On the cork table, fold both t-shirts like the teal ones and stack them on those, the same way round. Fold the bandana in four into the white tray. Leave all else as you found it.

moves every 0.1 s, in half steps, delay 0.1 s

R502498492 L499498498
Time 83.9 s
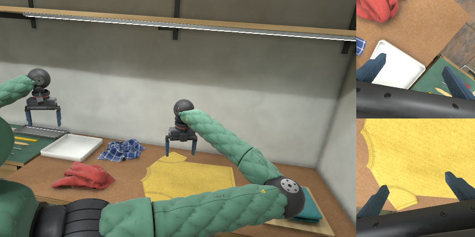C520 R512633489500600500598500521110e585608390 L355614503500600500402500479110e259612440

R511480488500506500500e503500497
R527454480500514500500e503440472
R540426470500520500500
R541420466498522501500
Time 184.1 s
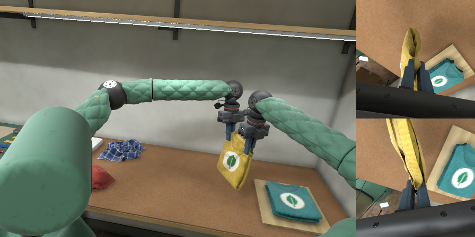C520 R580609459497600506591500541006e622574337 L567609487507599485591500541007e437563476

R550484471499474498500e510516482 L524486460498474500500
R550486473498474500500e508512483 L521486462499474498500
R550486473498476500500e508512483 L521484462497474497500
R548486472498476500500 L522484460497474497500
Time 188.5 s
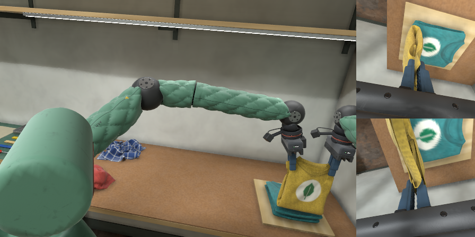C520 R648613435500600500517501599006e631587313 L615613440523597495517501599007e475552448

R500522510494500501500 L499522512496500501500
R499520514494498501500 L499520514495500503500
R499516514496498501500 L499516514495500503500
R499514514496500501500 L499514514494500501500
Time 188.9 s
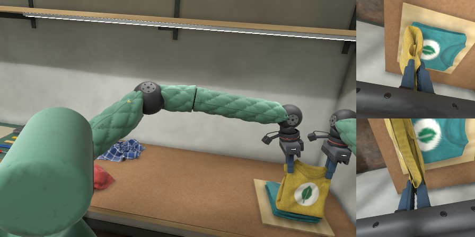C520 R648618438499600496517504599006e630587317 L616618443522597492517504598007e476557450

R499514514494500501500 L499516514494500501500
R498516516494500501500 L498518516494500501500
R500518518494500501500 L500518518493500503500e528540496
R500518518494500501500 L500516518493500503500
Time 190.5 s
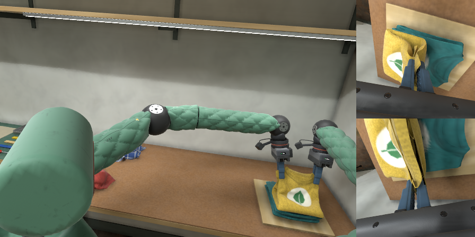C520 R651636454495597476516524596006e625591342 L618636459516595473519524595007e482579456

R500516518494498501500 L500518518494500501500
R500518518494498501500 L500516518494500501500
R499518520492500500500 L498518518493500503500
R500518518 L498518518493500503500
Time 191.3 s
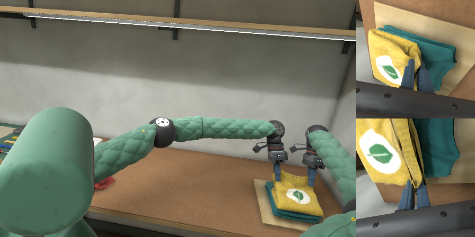C520 R652645462494594467516534593006e619596358 L619645468513592463519534592007e488591453

R498512516494500499500 L497516514495500503500
R498508508 L494508509496500501500
R497502503 L494502501
hold
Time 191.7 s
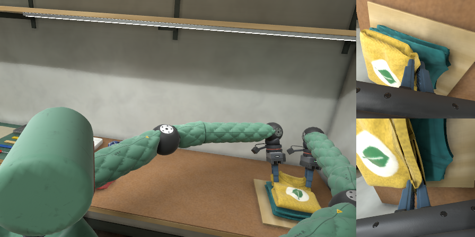C520 R652649466494593463516537591006e616596364 L620649471512591460519537591007e492596450

hold
hold
hold
hold
hold
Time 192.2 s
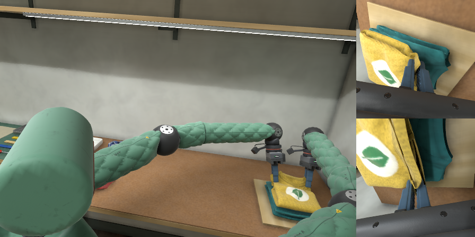C520 R653649466494593464516537592006e616596364 L620649471512591460519537591007e492596451

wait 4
R501500506 L493502504
R501502513 L491504510
R500502510 L491504510
hold
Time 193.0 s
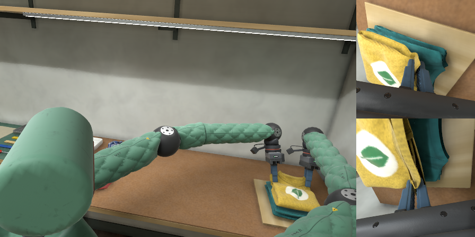C520 R653650468494593464516537592006e615597366 L620650473512591460519538591007e493597450

R499496498500498500500
R497496497
hold
hold
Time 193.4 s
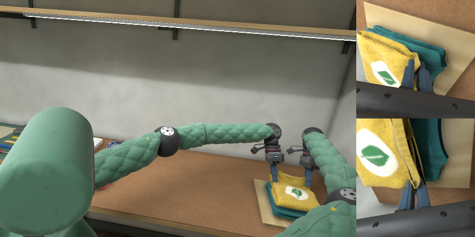C520 R653650468494593464515537592006e614597367 L620650473512591460519537591007e493597450

R498498501500500500524 L494498499500500500523
R498496501 L494496501
R498496501 L493496503500500498500
R499496504 L495496505499498496500
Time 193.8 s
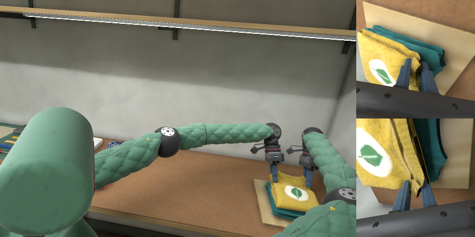C520 R653650468493593464515537592029e614597367 L620650474512591460519537591028e493597450

R499494514 L495496513499498496500
R500490527 L495494521501500496500
R502486533502500499500 L497488528503500495500
R500480537507500497500 L496480534508498494500
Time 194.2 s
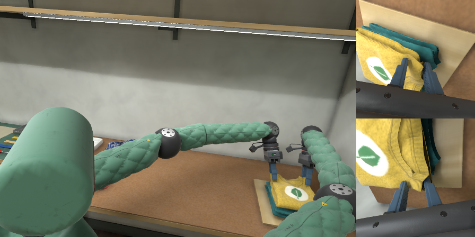C520 R654649473493593464515537592030e611598372 L620649478515591460520537591030e494599449

R493472531513500497500 L489474530512498495500
R486468523517500496500 L482470523516498493500
R483466521519500496500 L479466520518496494500e483476510
R484454515521500497500 L482454516520496492500
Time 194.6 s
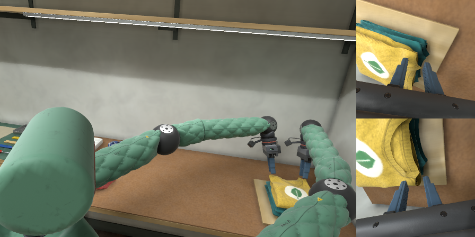C520 R653644479495596473516527595030e609596375 L620645485519593469520528594030e492595451

R488438505526500496500e513482480 L488436505525496491500
R491428488528500496500e525478455 L489428487527496490500
R488428473528500496500e533482438 L486426472527496490500
R489446475519500496500 L487446476518496494500
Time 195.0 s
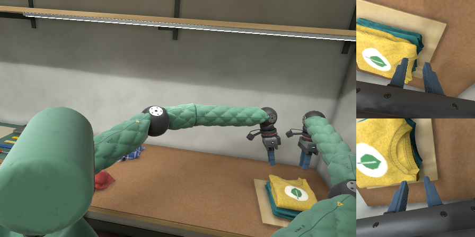C520 R651632479498600490516510598030e614590365 L618632485526596486518509598030e481580457

R493476488 L492476490507498497500
R495498503502500500500 L498500501
hold
R496496499500502500520 L495498497500502500520
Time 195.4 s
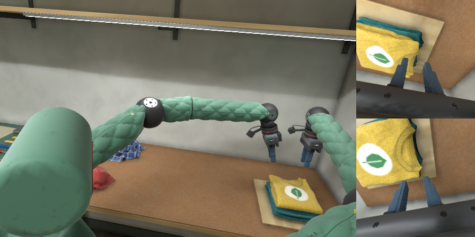C520 R650628478500600497516503599030e618588357 L617628483528596492517503599030e476572458

R475484492 L466484496501502502500
R451476489502504500500 L432476500504502507500e469484517
R437474489 L412472506504504509500e456474521
R434476491502504499500 L410474506504506509500
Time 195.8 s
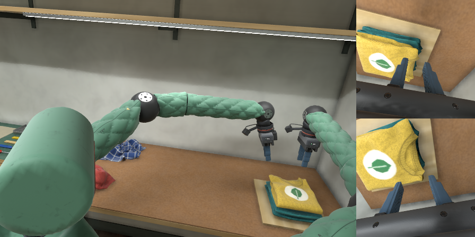C520 R644626476499600498519502598050e619587354 L608626483524597494518502598030e470568461

R438478494502504499500 L414478507504504509500
R438478492502506500500 L414480507505504512500e455482518
R436476491502506500500 L413478504505504512500e456478514
R435474489502504500500 L411474504505506512500e454478514
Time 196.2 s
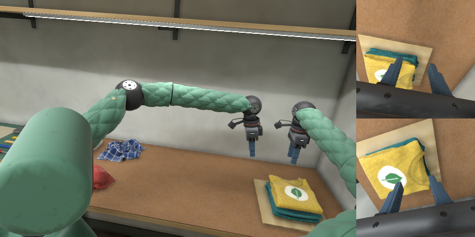C520 R631622475500600499522501598050e621585350 L590622485518598497521499598050e456559466

R429480487502504500500 L402480506502506509500e442486521
R422490484501506502500 L393490508501506506500e428492528
R418498481500508502500 L389498509501506504500e419496528
R419498479500508500500e500500502 L388498506501508504500e418498526
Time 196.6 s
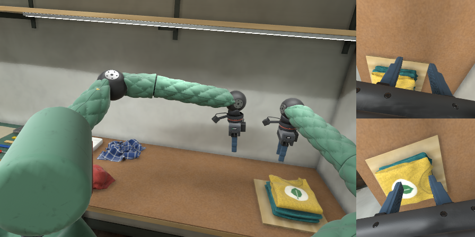C520 R616619472500600501526499597050e622584347 L569619486513599498526498597050e439552470

R417498478500508500500e497498503 L388496506499508504500e416500523
R419494479500506502500e496500507 L389496507499506504500e419504522
R416496480500506502500 L387498508501506504500e415504519
R416496480500508500500 L389498507501508504500e418506516
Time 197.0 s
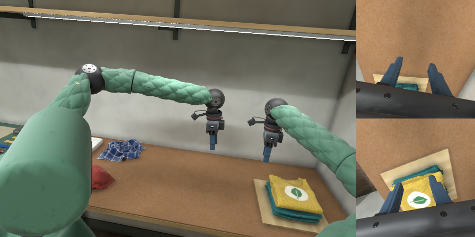C520 R599619468500600501531499595050e622582344 L546619488510599498530498595050e417548475

R416498480498508500500 L388498506501508504500e415508513
R416498480498506501500 L388496506499506504500e413512510
R416496480500506502500 L389496507499506504500e416514509
R417496478500508500500 L388498506501506504500e415514505
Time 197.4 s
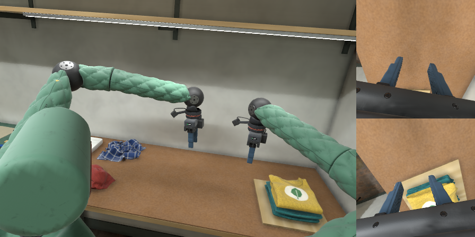C520 R582619464500600500536500593050e622580344 L523619490508600499535499594050e396548476

R419496479500508500500 L389496507501508504500e416514501
R417498478500508500500 L388496506501508504500e412518500
R419496479500506502500 L389496507501506504500e415520496
R419498479500506502500 L388498506501506504500e413524494
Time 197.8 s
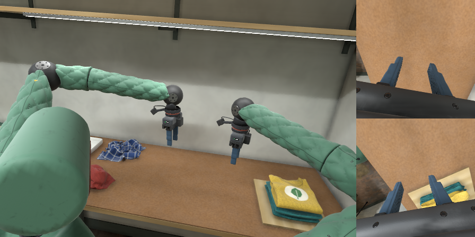C520 R565619460501600501541499591050e620578346 L500619491505600499540498591050e374549476

R418498481500508502500 L389498507499506504500e414528490
R418496481500508500500 L392496505499506504500e417526487
R421496479500506500500 L392496505501508504500e417530485
R419496477500506500500 L390496505501508504500e416534482
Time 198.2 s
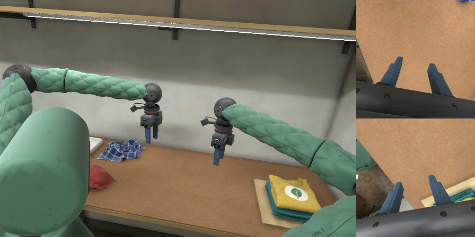C520 R547619456500600501546499589050e618576350 L476619493503600499545499589050e353554472

R419498477500508502500 L392498505501506504500e420538481
R421498479500508502500 L394498506501506506500e421536477
R448498486 L430496502
R480498491 L471496499
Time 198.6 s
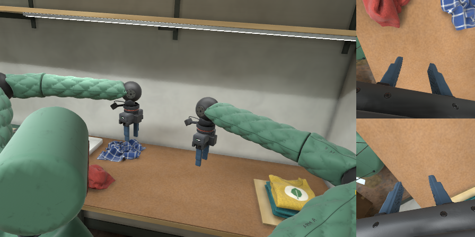C520 R530619452500600500551500586050e614572356 L454619495501600500549500587050e332561466

hold
hold
hold
hold
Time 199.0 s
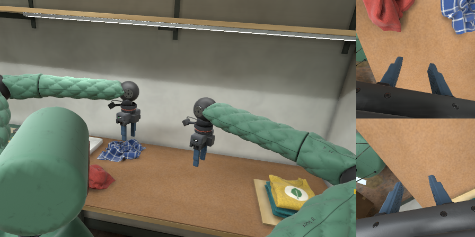C520 R530619452500600500551500586050e613572357 L453619495500600500549500587050e330562466

hold
hold
hold
hold
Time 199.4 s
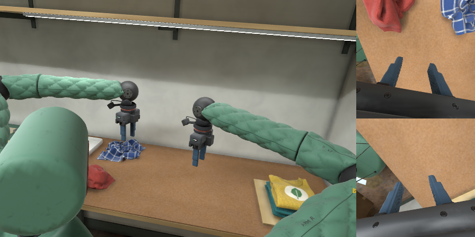C520 R529619452500600500550500586050e613572357 L452619495500600500549500587050e329562465

L503498497 B499501506
B498503520
B496506537
L494496499 B493509551
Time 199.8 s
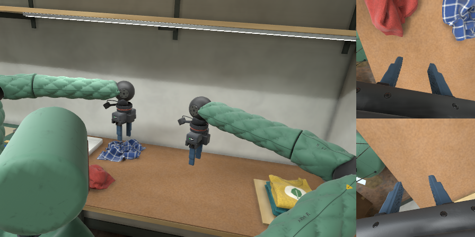C520 R523619455499600500547500588050e611572362 L445619495499600500545500589050e325562463

B492511561
B491512569
B491512568
B492511564
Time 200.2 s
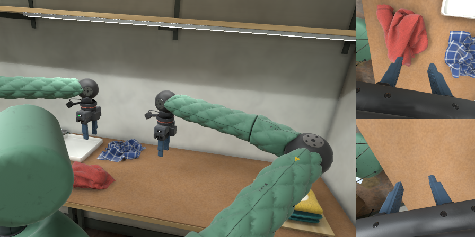C520 R489619467500600500530500595050e595572390 L405619492500600500528500596050e295562440

B493510557
B495508543
B497505527
hold
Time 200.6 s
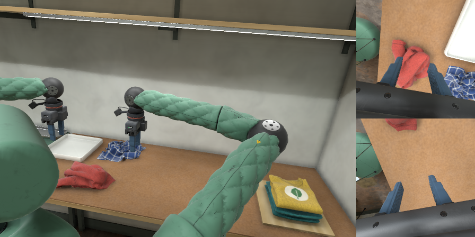C520 R462619473500600500516500599050e576572413 L375619485500600500514500599050e272562415

hold
hold
hold
hold
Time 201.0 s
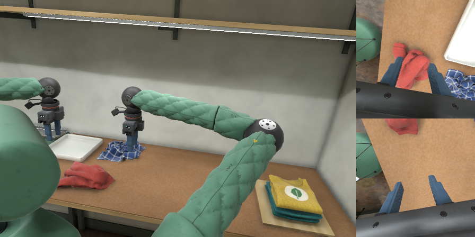C520 R461619473499600500515500599050e573572416 L373619485500600500513500599050e270562412

hold
hold
hold
R492516498500512500485 L505516487500500500490
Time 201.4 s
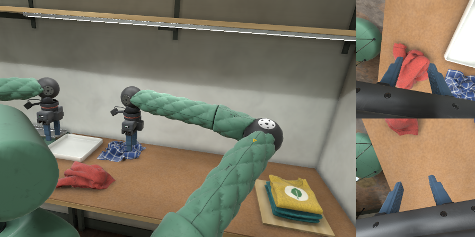C520 R460619473500600500515500599050e573572416 L373619485500600500513500599050e269562412

R480532499500522500500 L506536475
R473540502500526500500 L505546470
R475540502500528500500 L505544470500502500500e499512506
R477542501500528500500 L507544469
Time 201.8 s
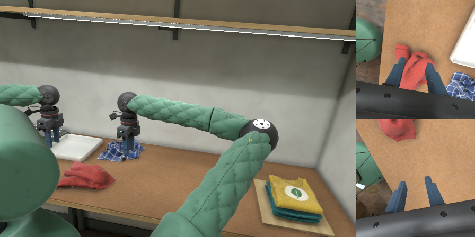C520 R456626474500600500530500595035e571573419 L374627480500600500513500599040e268565412

R477540501502528500500e478512522 L510542467
R477540501502528500500e474510523 L510544467
R477540501500526500500e476514523 L509542471
R475542500500526500500e476518525 L507544471500502500500
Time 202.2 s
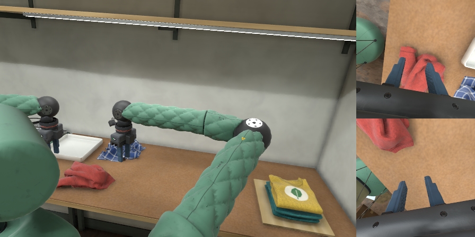C520 R451635474500600500549500587035e567574422 L375637474500600500514500599040e267568412

R475540502500528502500e474518525 L507544471
R477540503500528500500 L507544469
R479536501502526500500 L509540471
R486522499502516500500 L507524481
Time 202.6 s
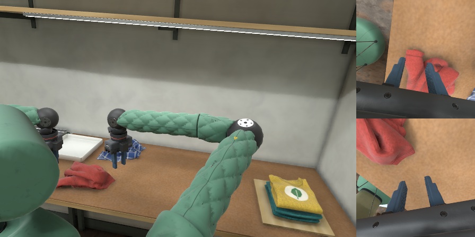C520 R445644475500600500566500575035e562577426 L377647468500600500515500599040e266571412

hold
hold
L501496496
hold
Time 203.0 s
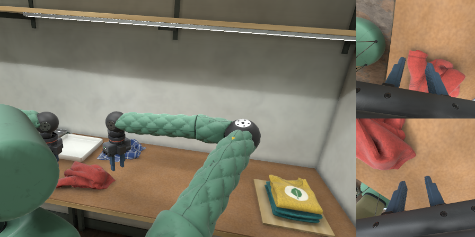C520 R444646475500600500569500572035e561578428 L377649467500600500515500599040e265572413

R500498498
R500500500
R502500500
hold
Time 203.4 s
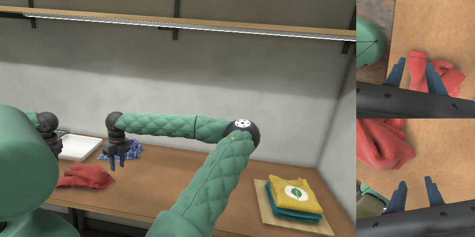C520 R444647475500600500569500572035e561578428 L377649467500600500515500599040e265573412

hold
hold
R500498500500484500500 L502498499
R498500501500468500500 L503500497
R498502501500462500500 L505500497
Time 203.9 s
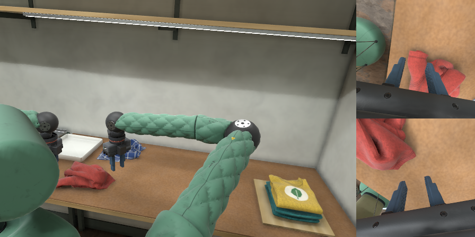C520 R444647476500600500566500575035e561578428 L377649467500600500515500599040e265573413

R498500500502462500500e496516507 L505500497
R498500500502462500500 L503500497
R498500501502462500500 L503500497
R498500501500460500500e494516509 L503500497
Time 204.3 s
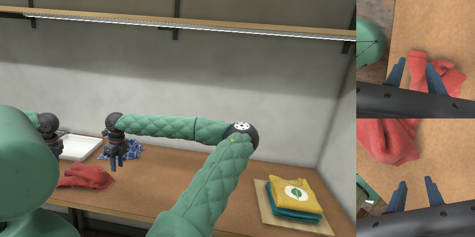C520 R443648476500600501543499590035e560581429 L378650466500600500515500599040e266573413

R498500501500462500500 L502500499
R498500501500462500500 L503500497
R498502501502460500500 L505500497
R498502500501460502500e496518507 L505500497
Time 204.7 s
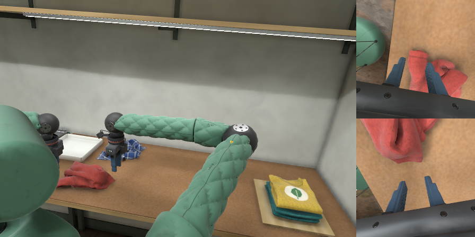C520 R443648477499600501515499599035e560583430 L378651466500600500515500599040e266573413

R498500500501462502500 L503500497
R496500501502462500500 L503500497
R496500501500462500500 L503500497
R498500501500462500500e492514508 L502500499
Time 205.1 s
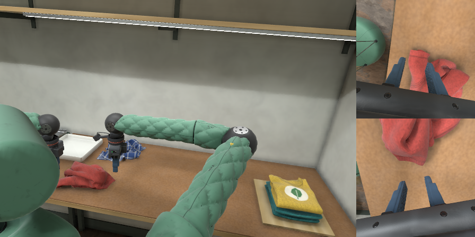C520 R442649478498600502486498599035e560586431 L378651466500600500515500599040e266573414

R498500501502462500500 L503500497e502514511
R498500500502462500500 L503500497e501522513
R498502500500462500500 L503502497e501522513
R498502501500462500500 Le504514511
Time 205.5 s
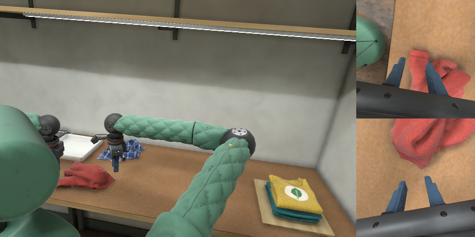C520 R441650478498600501459498591035e559587431 L379652466500600500515500599040e266575414

R498500501502462500500 L505500497
R498500501502460500500 L505500497502500500500
R498500501502462500500
R498500501502462500500e494514507 L503500497
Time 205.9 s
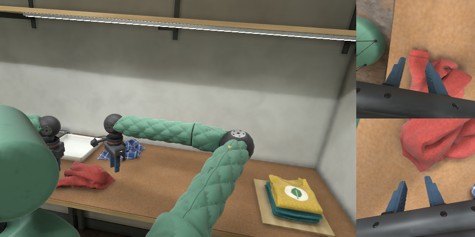C520 R440651479498600501435498576035e559590432 L379653466500600500515500599040e266577415

R498500500500462500500 L503500497
R498502500500462500500 L503500497
R498502501500462502500 L503500497
R498500501501462502500e497514505 L505500497
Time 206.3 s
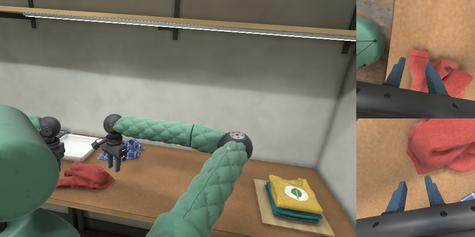C520 R439651480497600501416497554035e558592433 L379653465500600500515500599040e266577415

R498502500502464500500 L505502497
R498510500502476500500 L503508497
R496522501500492500500 L500516498
R496526501 L500520498
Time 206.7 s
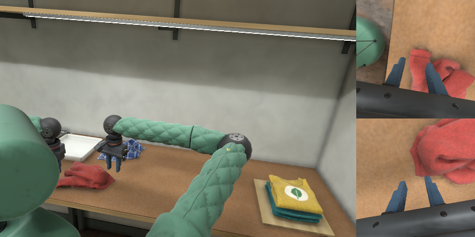C520 R438653480496600501405496532035e558594434 L380655465500600500515500599040e266577416

R496526499 L500520498
R496526499 L501520496
R496526499 L503520497
R496526499e490516508 L502520499
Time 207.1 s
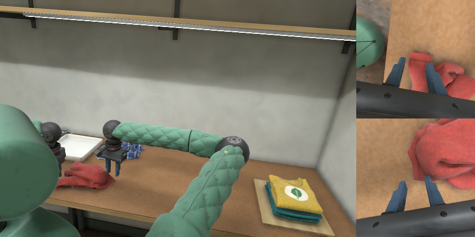C520 R437659481497600500405497532035e557597435 L380660465500600500515500599040e266579417

R496526499 L502520499
R498514500 L500510498
hold
hold
